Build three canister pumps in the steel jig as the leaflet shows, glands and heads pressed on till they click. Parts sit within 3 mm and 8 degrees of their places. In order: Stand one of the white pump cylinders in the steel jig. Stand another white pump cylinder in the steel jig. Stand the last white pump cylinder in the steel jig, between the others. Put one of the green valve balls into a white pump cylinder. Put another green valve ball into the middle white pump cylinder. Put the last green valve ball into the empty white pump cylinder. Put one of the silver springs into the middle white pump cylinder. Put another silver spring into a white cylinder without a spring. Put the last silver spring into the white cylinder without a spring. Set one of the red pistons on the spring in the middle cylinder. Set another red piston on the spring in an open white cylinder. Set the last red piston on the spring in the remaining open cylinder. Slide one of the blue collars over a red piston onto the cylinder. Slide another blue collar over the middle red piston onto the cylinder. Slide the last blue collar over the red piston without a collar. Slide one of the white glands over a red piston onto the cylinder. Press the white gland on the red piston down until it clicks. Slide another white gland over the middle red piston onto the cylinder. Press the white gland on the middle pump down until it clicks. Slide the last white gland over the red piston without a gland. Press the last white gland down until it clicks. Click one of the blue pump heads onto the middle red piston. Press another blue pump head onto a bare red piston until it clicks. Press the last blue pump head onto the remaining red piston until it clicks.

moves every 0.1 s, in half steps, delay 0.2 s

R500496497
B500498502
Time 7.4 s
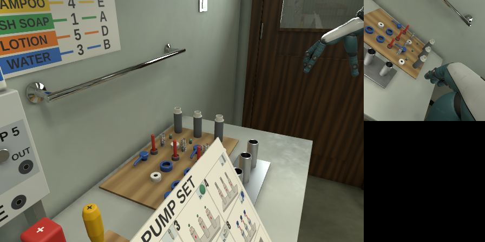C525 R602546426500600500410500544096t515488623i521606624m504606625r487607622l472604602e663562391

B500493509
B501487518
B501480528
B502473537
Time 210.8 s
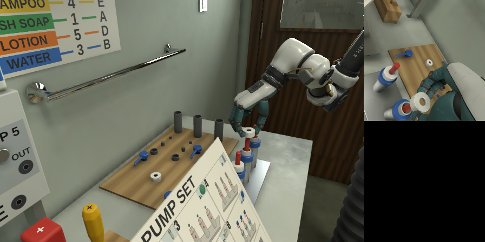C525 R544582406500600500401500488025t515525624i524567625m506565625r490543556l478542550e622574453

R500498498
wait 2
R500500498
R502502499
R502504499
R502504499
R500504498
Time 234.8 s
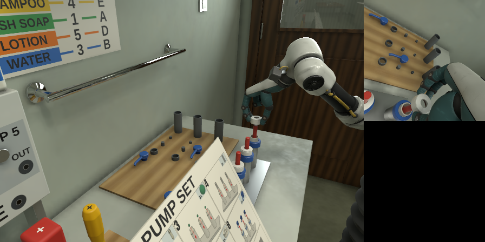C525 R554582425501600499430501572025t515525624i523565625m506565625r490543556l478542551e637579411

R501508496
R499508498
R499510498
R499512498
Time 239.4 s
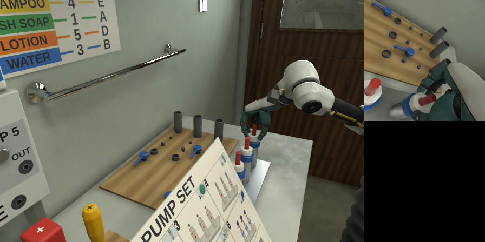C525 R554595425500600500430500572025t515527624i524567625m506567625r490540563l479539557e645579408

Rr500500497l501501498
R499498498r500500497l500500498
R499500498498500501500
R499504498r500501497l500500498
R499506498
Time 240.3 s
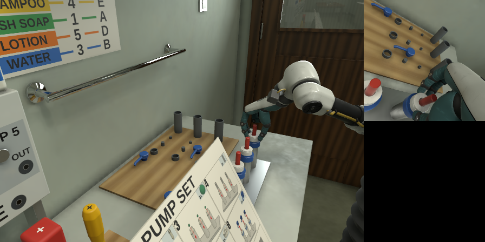C525 R554596425499600500430500572025t515526624i524567625m505566625r490541557l479540552e646578409

R499526498r500501499
Ri499486496
R501518498
R501506498
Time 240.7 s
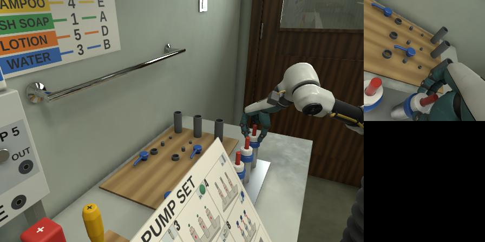C525 R554597425498600500430499572024t515526624i523566625m505565623r490542556l478541551e646578409

R501498498
R499494498
hold
hold
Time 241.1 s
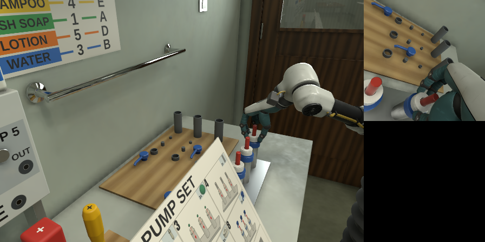C525 R554597425499600500430500572024t515526624i524566625m505565624r490542556l478542551e646578409

R501496496t502522494i498490497m500491497r500501500
Rt502521494
hold
hold
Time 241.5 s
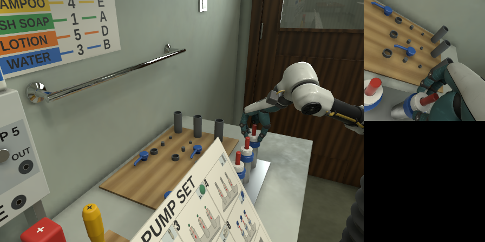C525 R554597425500600500430500572024t515526624i525566625m505565624r490543556l478542551e646579409

Rt501511498i499495499m500496499
Rt500501500i501500500m500499500
Rt500498500i500502500m500502500
R499498498t500496500i500504500m500504500
Rt500490499i500511500m500511500r500499502l500499501
Rt500487499i499513500m500515500r500500504l500498505
Rt500491500i499510500m501511500r500499504l500499504
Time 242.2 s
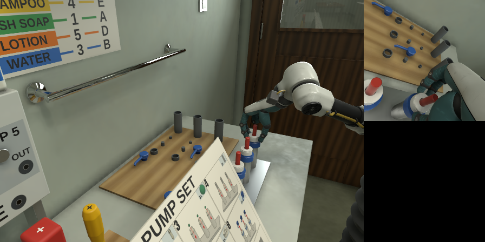C525 R554596425500600500430500572030t515523625i525568625m505567625r490543556l478541551e646579409

Ri499504500r500497504l500499503
Rr500497504l501499504
Rt501501500r500498504l501499504
R499490498m500500501r500500502l501500504
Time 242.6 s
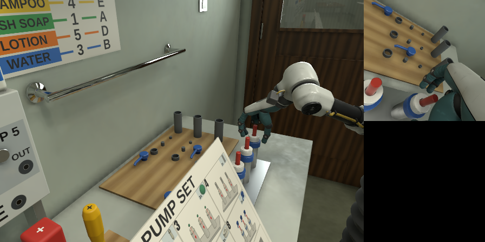C525 R554596425500600499430500572054t514512624i524581625m506581625r490542560l478540555e646579409

R499478498501500498500r500500502
R498458501r500500502
R495438505
R490426524
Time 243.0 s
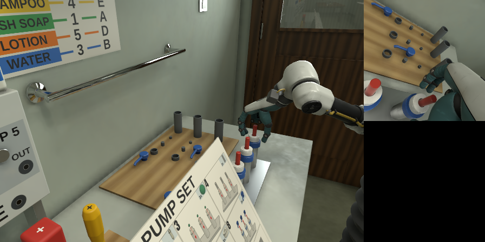C525 R554595425500600500430500572054t515512624i524581625m506581625r490540564l479539559e645579409

R482430547
R477444565
R475468573
R476490571
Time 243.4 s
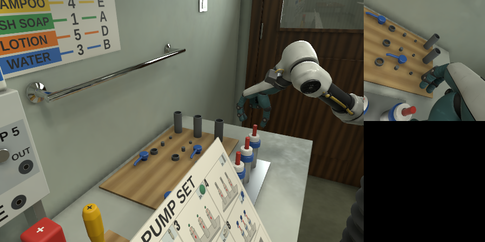C525 R552583430501600500430500572053t515513624i524581625m506581626r490540566l479539560e637576421

R475504573
R473514574
R469526581
R468540586
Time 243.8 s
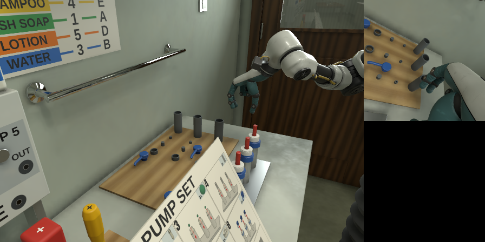C525 R547580445501600500430501572053t515513624i524581625m506581626r490540566l479539560e637555454

R469546583
R474548570
R479542550
R489532526
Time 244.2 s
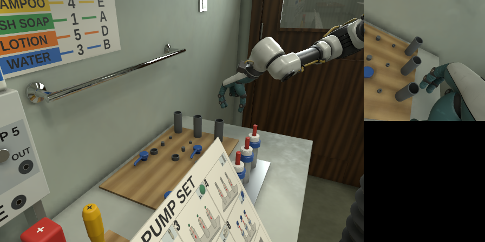C525 R542587462501600500430501572053t515513624i524581625m506581626r490540566l479539560e636533470

R495518512
hold
R499500498
hold
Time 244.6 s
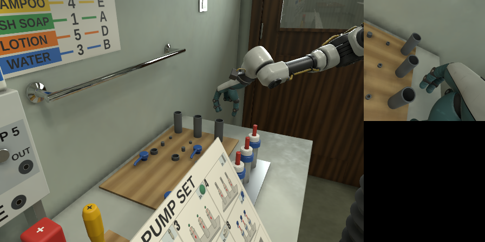C525 R539594469501600500430501572053t515513624i524581625m506581626r490540566l479539560e636540466

hold
R499498498
B502502506
B507507520
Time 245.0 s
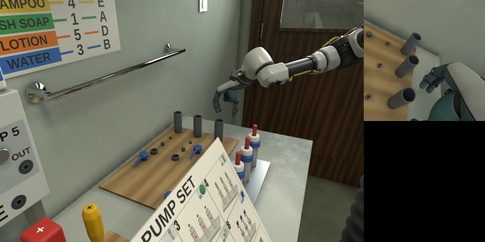C525 R539594469501600500430501572053t515513624i524581625m506581626r490540566l479539560e636541465

B512514537
B518520553
B521524564
B523527571
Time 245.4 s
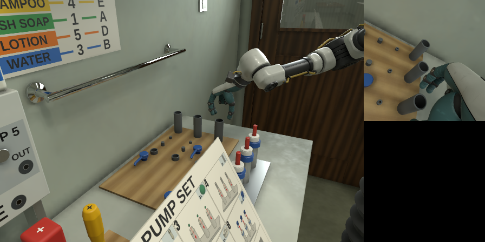C525 R531594461500600500426500568053t515513624i524581625m506581626r490540566l479539560e628542461

B522526569
B520524562
B516519551
B511513534
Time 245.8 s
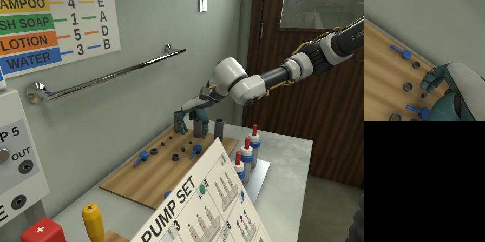C525 R504594424501600500415501553053t515513624i524581625m506581626r490540566l479539560e600542444

B506506517
hold
hold
hold
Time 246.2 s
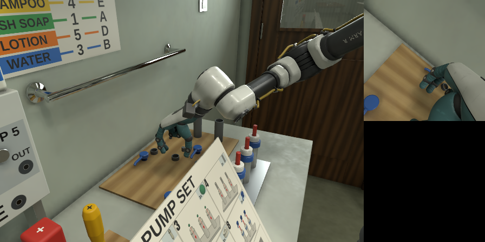C525 R493594402501600501410501543053t515513624i524581625m506581626r490540566l479539560e586541433

hold
hold
hold
hold
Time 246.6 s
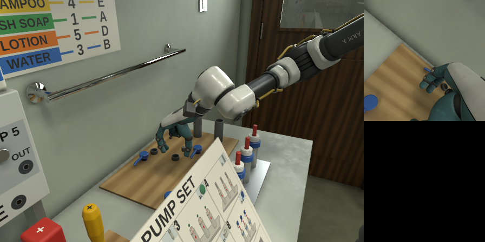C525 R494594403501600500410501543053t515513624i524581625m506581626r490540566l479539560e586541433

hold
R493500508
R485504519500500502500
R469512536
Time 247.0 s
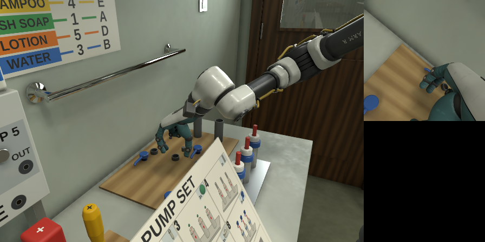C525 R493594403501600500410501543053t515513624i524581625m506581626r490540566l479539560e586542433

R458520551
R447526566
R440530574
R436534577
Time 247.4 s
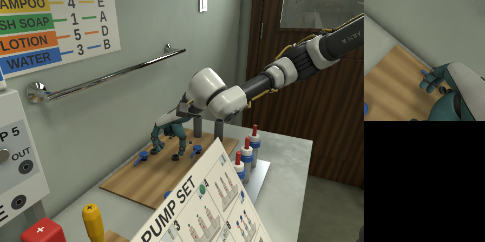C525 R488597409500600500410500543053t515513624i524581625m506581626r490540566l479539560e585542432

R436536577
R436536577
R440538574
R449538562
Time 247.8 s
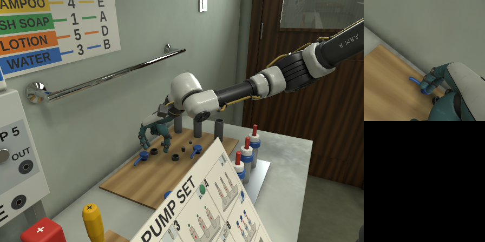C525 R476604424501600500410501543053t515513624i524581625m506581626r490540566l479539560e579547424

R462536547
R478526528
R491516511
R498506504
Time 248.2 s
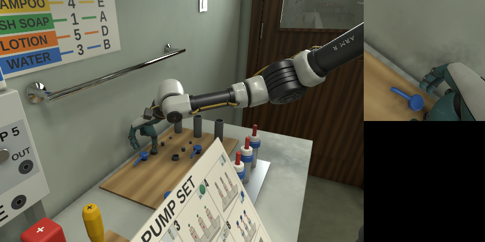C525 R465612437501600499410501543053t515513624i524581625m506581626r490540566l479539560e566550412

hold
hold
hold
hold
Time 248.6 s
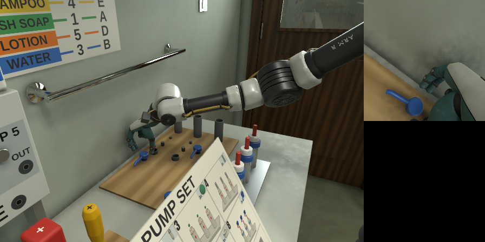C525 R463615439500600500410500543053t515513624i524581625m506581626r490540566l479539560e562550408

hold
R506494496
hold
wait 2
R502502498t500505500i500495500m500495499
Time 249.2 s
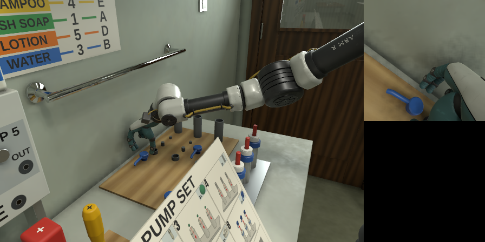C525 R464615439500600500410500543053t515513624i524581625m506581626r490540566l479539560e563550408

R502510498
R504516498t500505500i500495500m500495500
R504516498t500504500i500495500m500496500
R504510498t500504500i500495500m500496500
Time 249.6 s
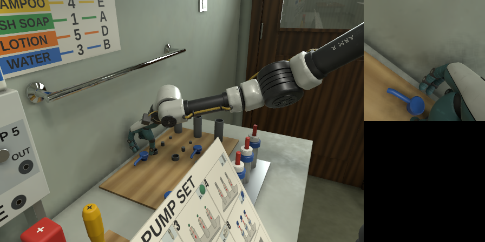C525 R464617439500600500410500543045t515516624i524576625m506577625r490540566l479539560e563550407

R502506498i500495500m500495500
Rt500504500i500495500m500495500
Rt500504500i500495500m500496500
Ri500495500m500495500
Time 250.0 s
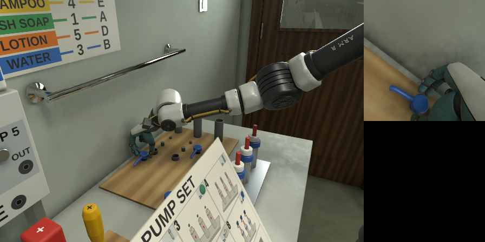C525 R464620439500600500410500543036t516520624i524571625m506572625r490540566l479539560e561550405

Rt499504500i500495500m500495500
Rt499504500i500499500
Rt500499500i500501500m500495500
Rt501504499i500497499m500499499
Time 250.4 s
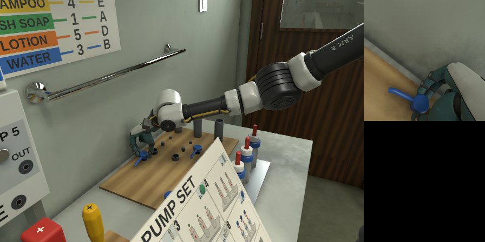C525 R464620439500600500410500543028t515523624i524566626m506566625r490540566l479539560e561550405

R504492498500494500500t501512497i499492498m500495498r500501498l500500498
R504488498500486502500t501518496i499491498m500494497r500500497
R506480494500474502500t501516496l501500497
R513474487500466500500t502516496i499492498r500500497
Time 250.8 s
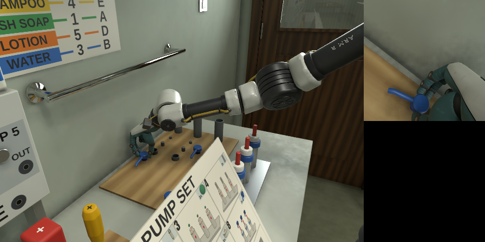C525 R464619439500600500409500541026t515524624i524565625m506565625r490540565l479539559e561550405

R517466481500462500500t502517496i499491498m500493498r500500497l501501498
R520466473498460500500t502518495i498490497m499492497l500500498
R522464470498460500500t502521494i498489496m499491496r500500497l500500498
R523466468498460500500m499490496l500500498
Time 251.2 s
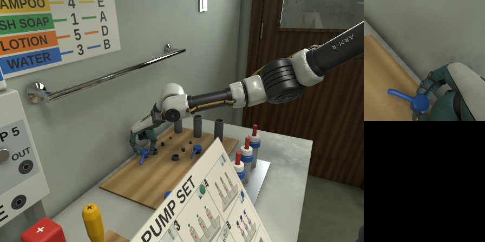C525 R466615437499600500402499520025t515525624i524565626m507565625r490540561l479540556e566549412

R525466468500460500500r500501497l500501498
R523466466500460500500t503521494i498489497m500491497l500501498
R523466466500460500500
R523466466498460500500r499501499l500501498
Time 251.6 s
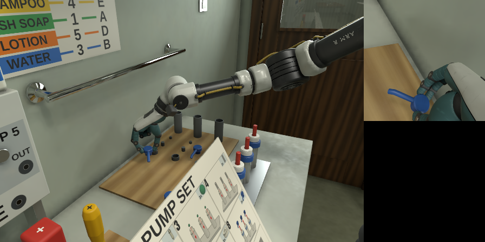C525 R470609431499600500400499492024t514525624i524565625m506564625r491540558l479540553e572544422

R525468468498460500500
R525468466498460500500
R525468466500460500500r500501499
R523468466500462500500
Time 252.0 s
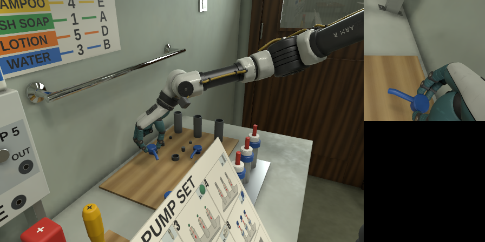C525 R474604424499600500406499465024t515525624i523565625m506564625r490541557l478541551e574537430

R523468466500460500500
R523468466500460500500
R525470468500460500500
R525470466500460498500
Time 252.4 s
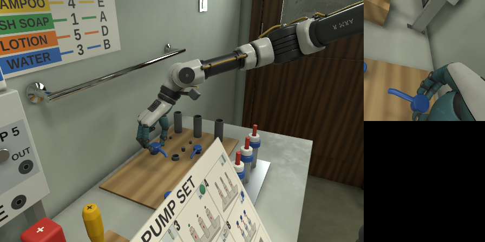C525 R478598418499600500419499441024t515525624i523565625m506564625r490542556l478542551e574529434

R525468466498460498500
R523468466498462500500
R523470468500462500500
R525472466500460500500
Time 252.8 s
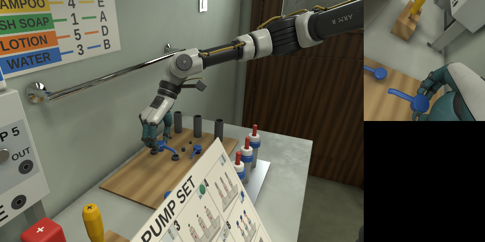C525 R482593411500600500438499422024t515525624i523565625m506564625r490542556l478541551e573524435

R525470466500460500500
R525470466500460500500
R525470466500460500500
R525472466500462500500
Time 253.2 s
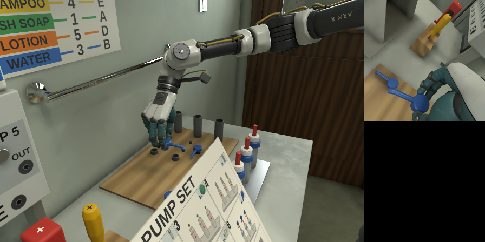C525 R487588405499600500461499408024t515525624i523565625m506564625r490542556l478542551e572522435

R525470466500462500500
R525470466500460498500
R523472468500462498500
R518478471500468500500
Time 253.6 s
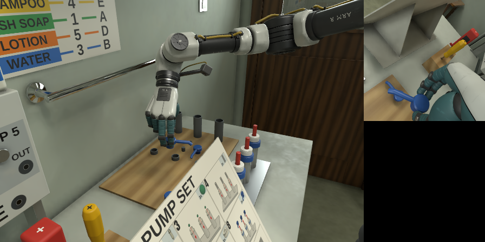C525 R491583398499600500487499401024t515525624i523565625m506564625r490542556l478541551e570523434

R514484479500474500500
R511488487500480500500
R507492492500488500500
hold
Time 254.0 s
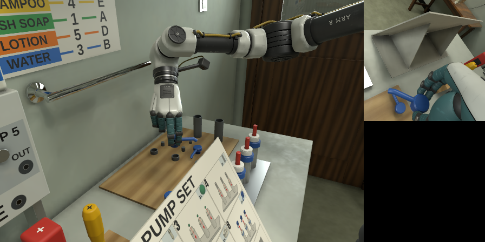C525 R494579393499600499509499400024t515525624i523565625m506564625r490542556l478541551e567527431

hold
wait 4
R502498498
hold
hold
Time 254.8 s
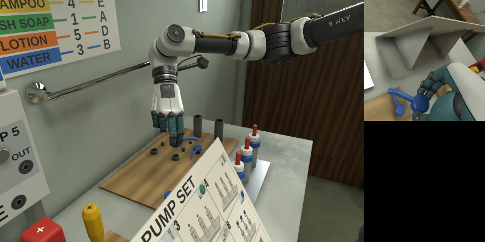C525 R494579393499600499512499401024t515525624i523565625m506564625r490542556l478542551e567528429

hold
B500501497
B502502489
B504505477
R502496498 B506508464
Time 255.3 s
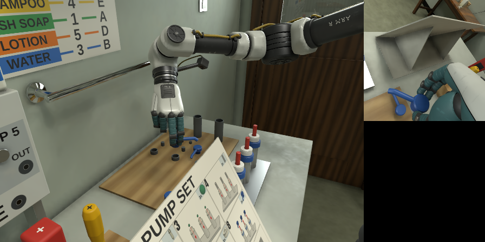C525 R495579394499600499511499401024t515525624i523565625m506564625r490542556l478542551e567528429

B507510452
B509512442
B511514432
B512515425
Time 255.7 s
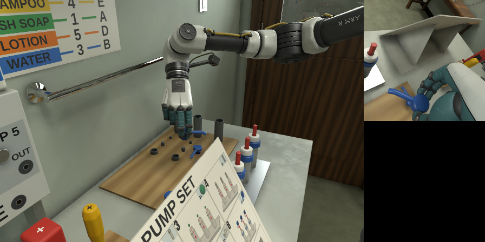C525 R502579405499600500500500400024t515525624i523565625m506564625r490542556l478541551e576528432

B513515422
B513516420
B513516418
Rt501521494r500501499 B513516421
